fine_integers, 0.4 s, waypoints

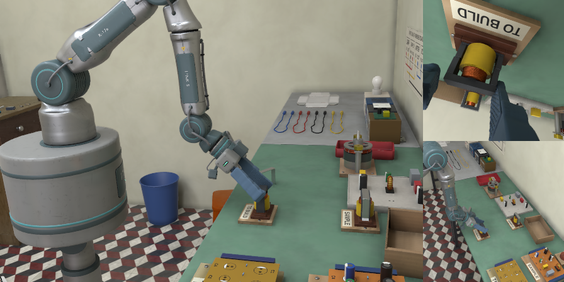R 565 -214 76, 69 -29 -66, 39 92 0, 69. Camera 294 -1305 540, 11 95 -28, 99 -14 -6
56505,-21412,7619,4617,22589,-2034,6874

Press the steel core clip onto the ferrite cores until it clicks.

56589,-21304,7668,4638,22583,-2006,6874
